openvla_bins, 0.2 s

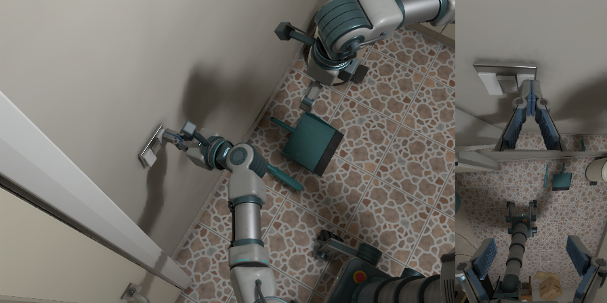R 176 -125 978, 1 31 95, 51 -82 27, 96. L -128 -34 1143, -76 -27 60, 50 -82 27, 0. Camera 2285, -1 -31 -95

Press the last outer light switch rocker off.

128 129 128 128 128 128 255 127 128 128 128 128 128 1
